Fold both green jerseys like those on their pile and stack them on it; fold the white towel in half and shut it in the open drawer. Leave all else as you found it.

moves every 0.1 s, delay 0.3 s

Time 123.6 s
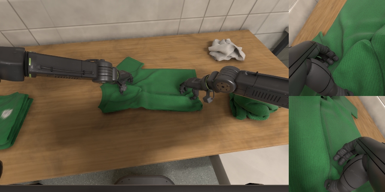C555 R552632346500600501429500570038t512514604i518566605m503565605r489560602l477562592e620565281 L480632357500600500453500412064t512499605i517423605m503422605r490422603l477421590e410551305 E500555

R494501492500497500500 L486502484500499500500m501501500
R493501492500497500500 L487502484
R493501491500497500500 L487501484500498500500
R493501491500497500500 L487501483t500501500
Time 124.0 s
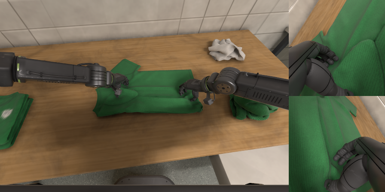C555 R551632344500600500427500568038t512514604i518566605m503565605r489560602l477562592e621565281 L475632352500600500455500411064t512499605i517423605m503422605r490422603l477421590e404552301 E500555

R492501491 L487501483
R492501490500497501500 L487501482500499500500m499502500
R492500490 L488501482500499500500t501501500
R492501491500497500500 L490501483
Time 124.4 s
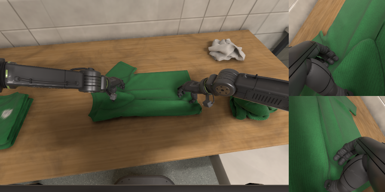C555 R549632341500600500425500566039t511514604i518566605m503565605r489560602l477562592e621565281 L472632348500600500456500410064t512499605i517423605m504422605r490422603l477421590e401553298 E500555

R493501492 L491501485500499500500
R494501493500498500500 L493501488
R496500495 L495501491
hold
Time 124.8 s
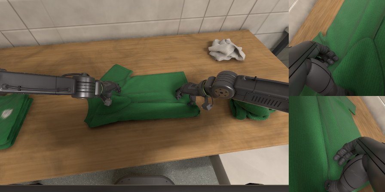C555 R546632338500600500423500564039t511514604i518566605m503565605r489560602l477562592e621565281 L468632342500600500457500410064t513499605i517423605m503423605r490422603l477421590e396553294 E500555

R498501498
hold
Lm501500500
Lm501500500
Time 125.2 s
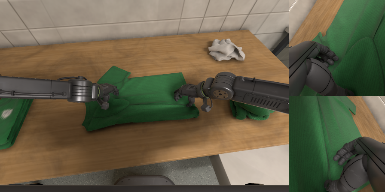C555 R545632337500600500422500562039t511514604i518566605m503565605r489560602l477562592e621565281 L466632339500600500458500409064t513499605i517423605m503423605r490422603l477421590e394554291 E500555

R500500499
R500495499 L499496499500499500500
R500489500 L499489499m499500500
R500480501501502501500 L499479501500497500500t499501499
R500473503501503501500 L499472504501496500500
R499471506500504501500t500497501i500502501m500502501r500504501l500504501 L499472507501495500500t500499500
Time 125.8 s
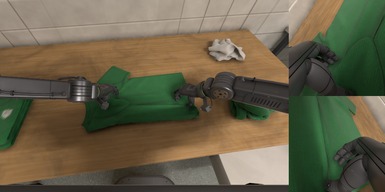C555 R545631337500600500422500562039t513513604i518566605m503565605r489560602l477562592e621565281 L466631339500600499458499409064t513499605i517423605m504423605r490422603l477421590e394553291 E500555

R499473509500505500500t500498500i500501500r500505500l500505500 L499477510500494500500r500501500
R497476514500507500500t500493500i500507500m500508500r500512500l500513500 L499484516500492500500e507488507
R496479518500508500500t500499500i500501500m500502500r500506500l500507499 L499490522500490500500t500499500
R495481523500510500500t500494500i500506500m500506500r500509500l500508499 L499493529500488500500
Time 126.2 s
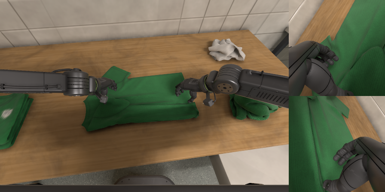C555 R545622339499600500424499566042t513511605i518567606m503566606r489563603l477565592e622562281 L466622341500600500463500407064t512499604i517423605m503423605r490422603l477421590e393549290 E500555

R494483528500511500500t500499500i500501500m500501500r500502500l500500499 L498495535500486500500l500501500
R492485532500512500500t500495500i500504500m500505500r500505500l500505499 L499496539500485500500t500499500i500501500m500501500
R491487535500513500500t500499500i500501500m500502500r500501500l500502499e481497525 L499497542501485500500m501500500r500501500
R491489535500513500500t500498500i500502500r500502500l500504499e480496525 L499497543501485500500m500501500
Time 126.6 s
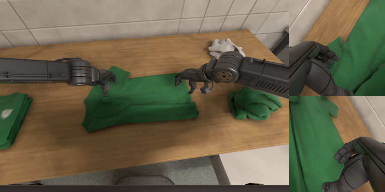C555 R544616345499600500431500572051t513508604i518571606m503571606r489571602l477572592e620561283 L466619349500600500474500403063t513498604i517423605m503423605r490423603l477421590e396547293 E500555

R491491536501513500500t500501500i500499500m500499500r500499500l499502499e478497525 L498498541501486500500t500499500
R491494534501513500500 L499499537501488500500m500501500
R491496533501513500500m500498500l500499500 L499501534501491500500
R491498532501513500500t500505500i500499500 L498508530501493501500
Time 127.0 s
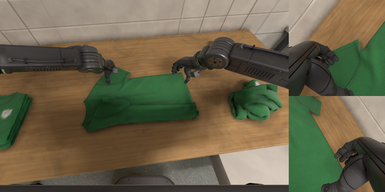C555 R541611357499600499443500582055t513505604i518573605m503574606r489574602l477574592e614560291 L465618363500600499492499400062t513498604i517424605m503423605r490423603l478425592e403547299 E500555

R490498531501513500500t500502500i500498500m500498500r500499500 L498516527501494501500e521511513
R490499529501513499500t500505500l500499500 L498523523501495500500e521514513
R491499526501512499500t500499500r500498500 L499525520501496500500
R492499521501510500500t500499500 L499524515
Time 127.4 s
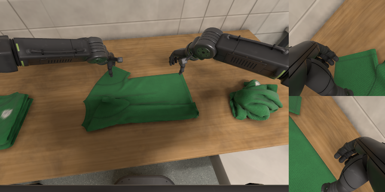C555 R537610371499600499458500591050t513509604i518572605m503572606r489573602l477574592e604560300 L464621377500600499504499400061t513497604i517424605m503424605r490424603l478425592e412550306 E500555

R494499516501507500500 L499519510
R496499509501504500500 L499512505501499500500
hold
hold
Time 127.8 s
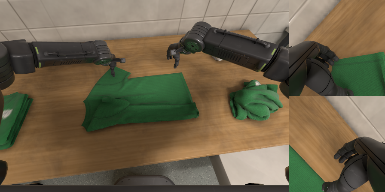C555 R534610379499600500470500595050t513508604i518571606m503571606r489571602l477573592e597560305 L464629383500600499508499400061t513497604i517424605m503424605r490424603l478425592e417554308 E500555

L500500499
hold
hold
hold
hold
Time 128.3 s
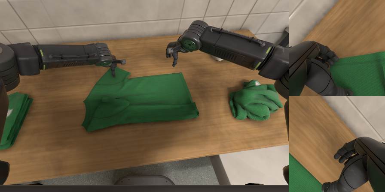C555 R533610380499600500471500596050t513508604i518571606m503571606r489571602l477573592e596560306 L464631384500600500509500400061t513497604i517424605m503424605r490424603l478425592e418556309 E500555

R501500499
L500499499
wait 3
L500500499
L500501499
L500503499
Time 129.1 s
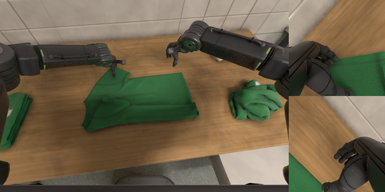C555 R534610380499600500471500596050t513508604i518571606m503571606r489571602l477573592e596561306 L464631384500600500509500400061t513497604i517424605m503424605r490424603l478425592e418556309 E500555

L500503499
L500503499
L500503499
L500503498
L500504498i501501500
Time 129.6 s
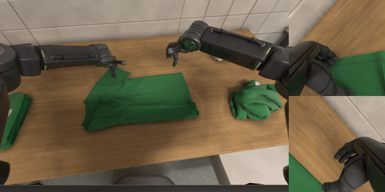C555 R534610380499600500471500596050t513508604i518571606m503571606r489571602l477573592e596561306 L464631384500600500509500400061t513497604i517424605m503424605r490424603l478425592e418556309 E500555

hold
hold
L500503499
Lt500498500i500502500m500502500r500501500l499499500
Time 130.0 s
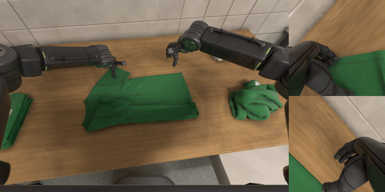C555 R534610380499600500471500596050t513508604i518571606m503571606r489571602l477573592e596561306 L464632384500600501509500400061t513497604i517424605m503424605r490424603l478425592e418557309 E500555

L500503498t500493500i500504500r500506500l499503500
L500503497t500487500i500507500m500503500
L500503496t501477498i500512500m500506500r500506500l500504500
L500503496t502471495i500516499m500510500r500504500l500503500
L500503496t502478496m500510500r500506500l500505500
L500503496t501490498i500509499m500508500r500507500l500506500
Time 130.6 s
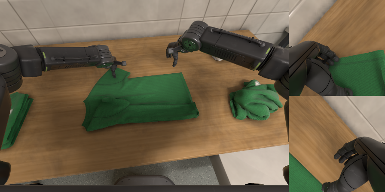C555 R534610380499600500471500596050t513508604i518571606m503571606r489571602l477573592e596561306 L464632384500600501509501400052t512491604i518427605m503425605r490429603l477428592e418557309 E500555

L500502495t500502501i500502500m500503500r500504500l500504500
L499502495t499511503i500498501l500501500
L499502495t499519503i500493501m500497501r500497499l500496500
Lt499514502i500496501m500500501r500500499l500499500
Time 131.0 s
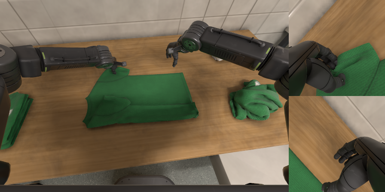C555 R534610380499600500471500596050t513508604i518571606m503571606r489571602l477573592e596561306 L464632383500600501509501400018t514468601i518441604m503436604r490435603l477434592e418557309 E500555

L500502496t499512501i500495501m500499501r500498500l500499500
L500503496t499506501i500497501m500501501r500501500l500502500
L500503496
L500503496t500499500i500501500m500502500r500502500
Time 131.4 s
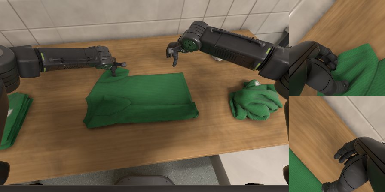C555 R534610380499600500471500596050t513508604i518571606m503571606r489571602l477573592e596561306 L464632382500600501509501400035t513483604i518437605m504435605r490435602l477432592e417557309 E500555

L500503496t500495500i500503500m500501500r500506500l500505500
L500503496t501484497i500509498m500504499l500505500
L500503495t502473493i500515497m500507499
Lt503469489i499518496m500510498r500503500l500503500
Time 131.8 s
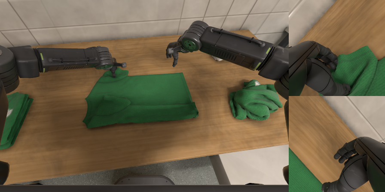C555 R534610380499600500471500596050t513508604i518571606m503571606r489571602l477573592e596561306 L464632382500600501509501400039t512487605i518435606m504435605r490435602l477434592e417557309 E500555

L500502495t503477491i499514496m500509498r500504500l500505500
Lt501491497i500508498m500507499r500506500l500506500
L500502495t501497500i500507499r500506500l500506500
Lt500500501i500506499m500502501r500505500l500505500
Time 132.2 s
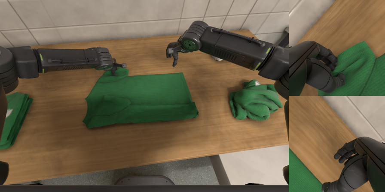C555 R534610380499600500471500596050t513508604i518571606m503571606r489571602l477573592e596561306 L464632380500600501509501400007t514464599i517448603m504441604r490441602l477439592e417557308 E500555

L500503496t500503502i500504500m500501501r500504500l500504500
L499503496t500504502r500503500l500504500
L499503496t500504502i500503500r500503500
L499503495t500502501
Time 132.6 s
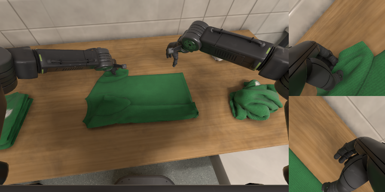C555 R534610380499600500471500596050t513508604i518571606m503571606r489571602l477573592e596561306 L465632380501600501509501400002t514462600i517448604m504447604r490448602l477446592e416557308 E500555

Lt500495499i500505499m500502500l500501500
L500503495t501491497i500506498m500503500r500501500l500501500
Lt502483492i499511496m500505498r500501500
L500503495t502482490i499513495m500506498r500502500l500502500
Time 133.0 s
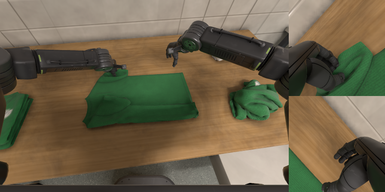C555 R534610380499600500471500596050t513508604i518571606m503571606r489571602l477573592e596561306 L465632379501600501509501400005t513466602i517450604m504448604r490451602l477450592e415557308 E500555

Lt503480489i499515495m500506498
L500503495t503479489i500515494
Li500516494m500506498r500501500l500501500
L500504495t503478488i500517493r500502500l500501500
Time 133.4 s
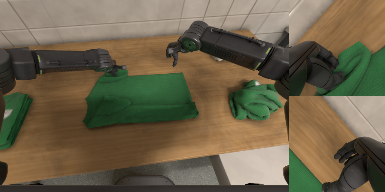C555 R534610380499600500471500596050t513508604i518571606m503571606r489571602l477573592e596561306 L465632378501600501509501400001t513464601i517450604m503451603r490452602l477451592e415557308 E500555

L500503495m501506498l500502500
Lt503478488m501506498r500502500
hold
L500503497m500507497
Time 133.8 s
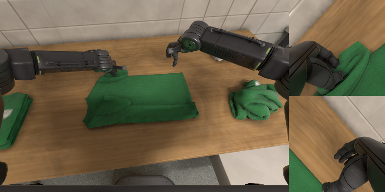C555 R534610380499600500471500596050t513508604i518571606m503571606r489571602l477573592e596561306 L465632377500600501509501400000t514463602i518450605m503452604r490454602l477452592e415557307 E500555

Li496517493r500501500l500501500
hold
hold
Lt503478488r500501500
hold
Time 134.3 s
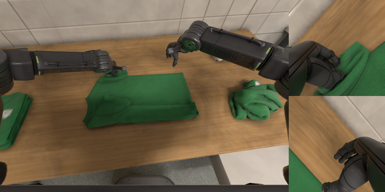C555 R534610380499600500471500596050t513508604i518571606m503571606r489571602l477573592e596561306 L465632377501600501509501400000t514462601i522451605m503452604r490456602l477454592e414557307 E500555

hold
L501500498l500501500
L501496497501501501500m501507497
L501491496502501501500
L501485495503501501500i494517493m500508497
L501481493504500501500
L501479492504500501500r500501500
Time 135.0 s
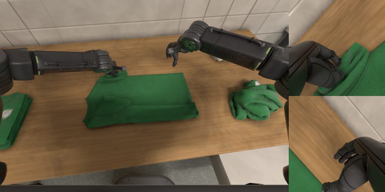C555 R534610380499600500471500596050t513508604i518571606m503571606r489571602l477573592e596561306 L465632376500600501508501400000t514461602i523452605m504452604r490457602l477455592e414556307 E500555

L501479491505500501500t503477487i495518493l500501500
L501480491505501501500i495518492
L502481490505501501500m501508497r500501500
L502482489505500501500t506476487i500520491r500501500e494491496
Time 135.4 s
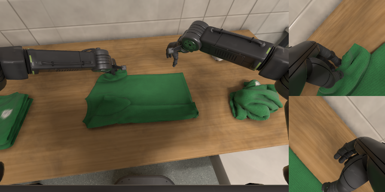C555 R534610380499600500471500596050t513508604i518571606m503571606r489571602l477573592e596561306 L465625374499600506508506400000t513462602i521452605m503453605r490457602l477456592e411553305 E500555

L502482487506499501500m502509496l500501500e494492496
L502482486506499501500r500501500e494493496
L502483485506499501500t505476486e493494495
L502484484506499501500e493495495
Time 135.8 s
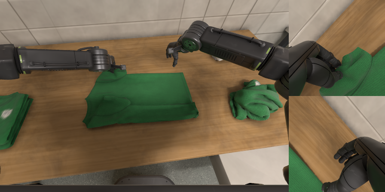C555 R534610380499600500471500596050t513508604i518571606m503571606r489571602l477573592e596561306 L466619371498599512507512401000t512461602i519451606m502453605r490458602l477457592e408550303 E500555

L502485482506499501500e493496495
L502484482507499500500e493496495
L502486482507499500500
L502488483506499500500
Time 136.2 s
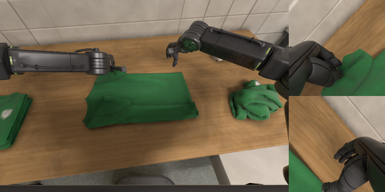C555 R534610380499600500471500596050t513508604i518571606m503571606r489571602l477573592e596560306 L466613366496598520508520402000t512461602i519451606m504452605r490459602l476457592e406548301 E500555

L502491485505499501500
L502493489504499501500
L501496493
hold
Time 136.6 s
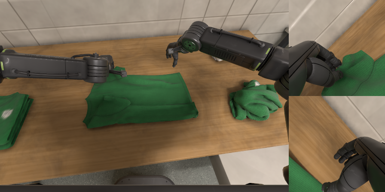C555 R534611380500600500471500596050t513508604i518571606m503571606r489571602l477573592e596561306 L467609361496596528510528404000t512461602i519451606m504452605r490459602l476457592e404548300 E500555

L500499498
hold
hold
hold
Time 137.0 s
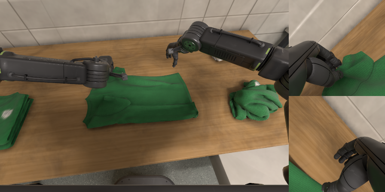C555 R534611380499600500471500596050t513508604i518571606m503571606r489571602l477573592e596561306 L467608359495595530510531405000t512461602i519451606m504452605r490459602l476457592e403548300 E500555

R496499498499499500500t500499500i500501500r500501500
R491500498497498500500t500498500i500502500m500502500r500502500l500502500
R484500497496496500500
R480502497494495499500t500497500i500502500m500503500r500503500l500502500
R476503495493494499500i500502500l500501500
R474505495493494499500t500497500i500502500m500502500r500503500l500502499
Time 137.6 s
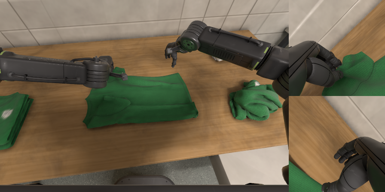C555 R532611380499600498470502595052t513507604i518572606m503572606r489572602l477575592e595561307 L467608359495595530510531405000t512461602i519451606m504452605r490459602l476457592e403548300 E500555

R474506494493494500500t500497500i500503500m500502500
R475507494493495500500m500503500r500502500l500502499
R477508494494495500500t500497500i500503500m500503500r500503500l500504499
R479510494495496499500m500503500e479502508
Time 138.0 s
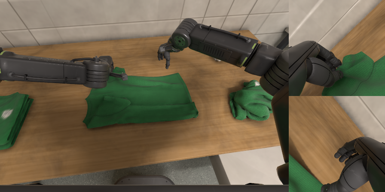C555 R524612378501599490463510593057t512504604i518574606m503574606r489575602l477576591e589561310 L467608359495595530510530405000t512461602i519451606m504452605r490459602l476457592e403548300 E500555

R481511494496496500500t500497500i500503500m500503500r500503500l499505498
R483511494497497500500t500497500i500503500r500503500
R485511493497498500500t500497500i500503500m500503500l500503499
R487512493
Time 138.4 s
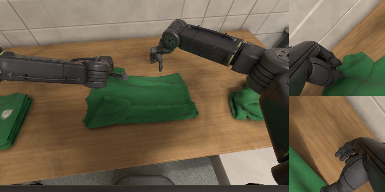C555 R515616376503598482458517589064t512501604i518577606m503578606r489578603l477579590e580562313 L467607359495595530510530405000t512461602i519451606m504452605r490459602l476457592e404548300 E500555

R489516492
R490519491
R492522489
R494522487
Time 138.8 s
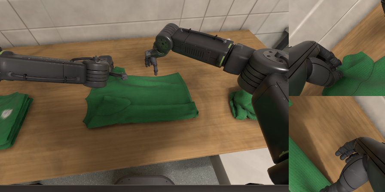C555 R510620374503598479456520588069t512498604i518580606m503581606r489580603l477582589e577564314 L467607359495595530510531405000t512461602i519451606m504452605r490459602l476457592e404548300 E500555

R496518485
R499511483
R502506479
R505502474e516499495
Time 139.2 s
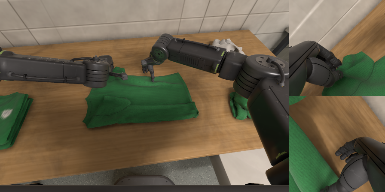C555 R508628370503598479456520588070t512498604i518580606m503581606r489580603l477582589e576568313 L467607359495595530510530405000t512461602i519451606m504452605r490459602l476457592e404548300 E500555

R506501472e518498494
R507500472e518497494
R507500477e514500495
R507499483
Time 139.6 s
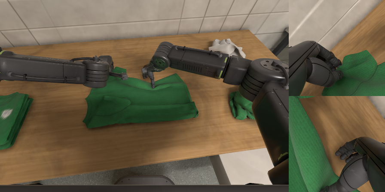C555 R509630362503598480456519588070t512498604i518580606m503581606r489580603l477582589e582569311 L467607359495595530510530405000t512461602i519451606m504452605r490459602l476457592e403548300 E500555

R510499490
R514499495
R519499498
R524499500
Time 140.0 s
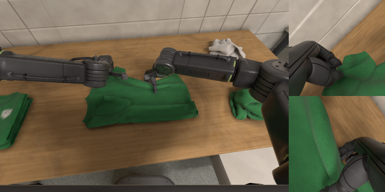C555 R511629356503598480456519588070t512498604i518580606m503581606r489580603l477582589e586568310 L467607359495595530510530405000t512461602i519451606m504452605r490459602l476457592e403548300 E500555

R526499500
R526499501
R523499501
R518499501
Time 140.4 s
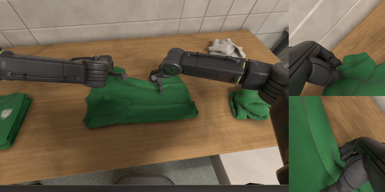C555 R519629356503598480456520588070t512498604i518580606m503581606r489580603l477582589e592568307 L467607359495595530510530405000t512461602i519451606m504452605r490459602l476457592e403548300 E500555

hold
R505499500
hold
hold
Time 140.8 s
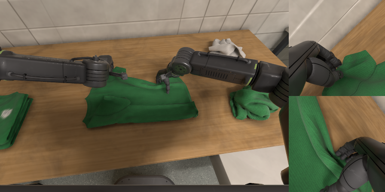C555 R525629357503598479456520588070t512498604i518580606m503581606r489580603l477582589e597567304 L467607359495595530510530405000t512461602i519451606m504452605r490459602l476457592e403548300 E500555

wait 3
R499499502501500500500
R499499506502501500500
R499498510503503500500
R500497513503504499500t500501500i500501500r501500500l500499500
R501495514504505499500i500499500m500499500
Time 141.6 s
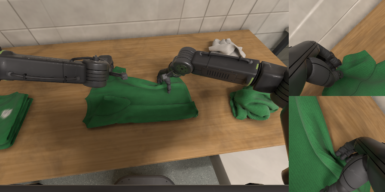C555 R525629357503598480456519588070t512498604i518580606m503581606r489580603l477582589e597567305 L467607359495595530510531405000t512461602i519451606m504452605r490459602l476457592e403548300 E500555

R502493515505506500500t500502500i500498500m500498500r500499500l500499501e495495504
R504491515505506500500t500504501i500499500m500499500r500495500l500497502
R506489515505506500500t501511501i500495501m500497500l500496502
R509487514505506500500t500501500i500501500m500500499r500499500l500499501
